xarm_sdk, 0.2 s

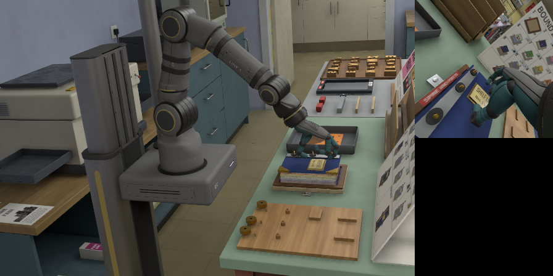R 466 -46 60, -2 -3 -100, 100 1 -2, 33, tips 13 8 92, 13 71 93, 5 36 62. Base. Camera 635 -1274 588, -34 88 -34, 94 32 -10
arm.set_servo_cartesian([466.0, -46.4, 60.2, -178.8, 1.8, 90.4])
arm.set_gripper_position(352)
arm.move_thumb(12.8, 7.6, 92.2)
arm.move_index(12.9, 70.8, 92.8)
arm.move_middle(5.2, 36.4, 62.2)
base.move(0.0, 0.0, 0.0)

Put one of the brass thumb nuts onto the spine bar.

arm.set_servo_cartesian([466.2, -44.7, 82.1, -178.8, 1.8, 90.3])
arm.set_gripper_position(354)
arm.move_thumb(12.9, 6.9, 92.2)
arm.move_index(12.9, 71.0, 92.8)
arm.move_middle(5.2, 37.0, 62.6)
base.move(0.0, 0.1, 0.0)
